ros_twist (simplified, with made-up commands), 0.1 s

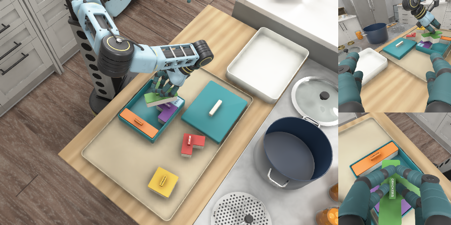R 347 -335 146, -56 -40 -72, -59 81 0, 0, tips 19 -5 130, 19 9 130, -19 8 131, -19 -16 131. L 395 99 250, 46 -85 -27, -89 -44 -15, 112, tips 19 66 131, 19 -66 131, -19 -66 131, -19 66 131. Base. Camera 556 -869 1065, -13 44 -89, 95 32 2

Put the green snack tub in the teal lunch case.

right_twist: {linear: {x: -0.017, y: -0.086, z: 0.000}, angular: {x: -0.03, y: 0.02, z: -1.12}}
right_gripper: {position: 0.000}
right_thumb: {thumb_x: 0.000, thumb_y: 0.000, thumb_z: 0.000}
right_index: {index_x: 0.000, index_y: 0.000, index_z: 0.000}
right_middle: {middle_x: 0.000, middle_y: 0.000, middle_z: 0.000}
right_ring: {ring_x: 0.000, ring_y: 0.000, ring_z: 0.000}
left_twist: {linear: {x: 0.000, y: 0.000, z: 0.000}, angular: {x: 0.00, y: 0.00, z: 0.00}}
left_gripper: {position: 0.112}
left_thumb: {thumb_x: 0.000, thumb_y: 0.000, thumb_z: 0.000}
left_index: {index_x: 0.000, index_y: 0.000, index_z: 0.000}
left_middle: {middle_x: 0.000, middle_y: 0.000, middle_z: 0.000}
left_ring: {ring_x: 0.000, ring_y: 0.000, ring_z: 0.000}
cmd_vel: {linear: {x: 0.000, y: 0.000}, angular: {z: 0.00}}
